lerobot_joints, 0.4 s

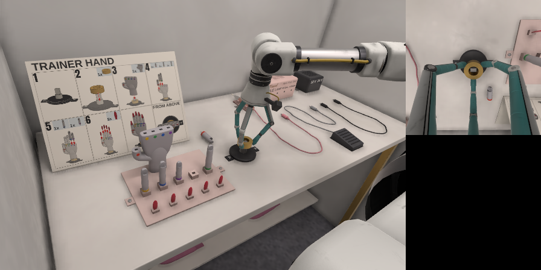R joints 106 67 -103 119 90 -84 -7, 539 -329 54, 1 1 -100, 52 86 1, 40, tips 0 -25 199, 23 14 199, -23 13 199. Torso joints 256. Camera 68 182 525, 67 -48 -56, -54 -84 8
{"j1.pos": 105.9, "j2.pos": 66.6, "j3.pos": -103.1, "j4.pos": 118.9, "j5.pos": 90.1, "j6.pos": -83.5, "j7.pos": -6.9, "grip.pos": 23, "thumb_x.pos": 0.0, "thumb_y.pos": -25.5, "thumb_z.pos": 198.6, "index_x.pos": 23.3, "index_y.pos": 14.2, "index_z.pos": 198.9, "middle_x.pos": -23.1, "middle_y.pos": 13.5, "middle_z.pos": 199.2, "t1.pos": 256.3}

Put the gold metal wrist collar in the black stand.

{"j1.pos": 102.9, "j2.pos": 66.4, "j3.pos": -104.1, "j4.pos": 118.6, "j5.pos": 87.3, "j6.pos": -80.7, "j7.pos": -6.8, "grip.pos": 15, "thumb_x.pos": 0.0, "thumb_y.pos": -12.4, "thumb_z.pos": 195.5, "index_x.pos": 4.4, "index_y.pos": 4.8, "index_z.pos": 192.9, "middle_x.pos": -2.2, "middle_y.pos": 2.2, "middle_z.pos": 192.3, "t1.pos": 256.3}
